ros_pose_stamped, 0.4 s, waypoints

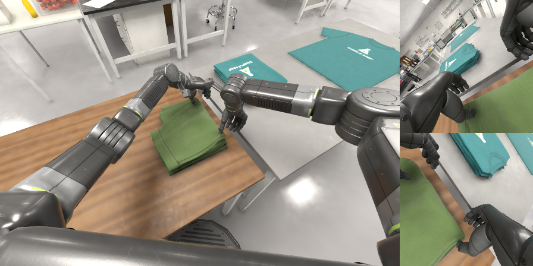R 496 -52 88, -33 24 -91, 74 -53 -41, 50, tips 15 14 124, 21 79 125, 4 79 125, -13 80 122, -28 82 109. L 649 62 91, 10 -13 -99, -60 78 -17, 50, tips 15 -14 125, 21 -79 126, 4 -79 125, -13 -79 122, -28 -81 109. Base. Head 6 54. Camera 68 7 648, 57 6 -82, 10 -100 0
right_pose: {position: {x: 0.4955, y: -0.0523, z: 0.0883}, orientation: {x: -0.870, y: -0.447, z: 0.096, w: 0.185}}
right_gripper: {position: 0.0497}
right_thumb: {thumb_x: 0.0150, thumb_y: 0.0144, thumb_z: 0.1240}
right_index: {index_x: 0.0213, index_y: 0.0789, index_z: 0.1253}
right_middle: {middle_x: 0.0039, middle_y: 0.0793, middle_z: 0.1250}
right_ring: {ring_x: -0.0129, ring_y: 0.0796, ring_z: 0.1216}
right_little: {little_x: -0.0279, little_y: 0.0819, little_z: 0.1091}
left_pose: {position: {x: 0.6494, y: 0.0617, z: 0.0912}, orientation: {x: -0.321, y: 0.943, z: -0.080, w: 0.026}}
left_gripper: {position: 0.0495}
left_thumb: {thumb_x: 0.0150, thumb_y: -0.0144, thumb_z: 0.1246}
left_index: {index_x: 0.0211, index_y: -0.0791, index_z: 0.1257}
left_middle: {middle_x: 0.0037, middle_y: -0.0788, middle_z: 0.1253}
left_ring: {ring_x: -0.0125, ring_y: -0.0790, ring_z: 0.1217}
left_little: {little_x: -0.0282, little_y: -0.0815, little_z: 0.1091}
base: {forward: 0.0000, left: 0.0000, turn_left: 0.000}
head: {pan: 0.100, tilt: 0.948}

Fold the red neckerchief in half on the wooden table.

right_pose: {position: {x: 0.4921, y: -0.0670, z: 0.1244}, orientation: {x: -0.831, y: -0.536, z: 0.076, w: 0.124}}
right_gripper: {position: 0.0499}
right_thumb: {thumb_x: 0.0151, thumb_y: 0.0142, thumb_z: 0.1240}
right_index: {index_x: 0.0213, index_y: 0.0782, index_z: 0.1253}
right_middle: {middle_x: 0.0040, middle_y: 0.0794, middle_z: 0.1250}
right_ring: {ring_x: -0.0129, ring_y: 0.0798, ring_z: 0.1216}
right_little: {little_x: -0.0278, little_y: 0.0821, little_z: 0.1091}
left_pose: {position: {x: 0.6378, y: 0.0611, z: 0.1269}, orientation: {x: -0.385, y: 0.918, z: -0.083, w: 0.034}}
left_gripper: {position: 0.0503}
left_thumb: {thumb_x: 0.0151, thumb_y: -0.0138, thumb_z: 0.1246}
left_index: {index_x: 0.0210, index_y: -0.0793, index_z: 0.1256}
left_middle: {middle_x: 0.0037, middle_y: -0.0790, middle_z: 0.1252}
left_ring: {ring_x: -0.0127, ring_y: -0.0798, ring_z: 0.1217}
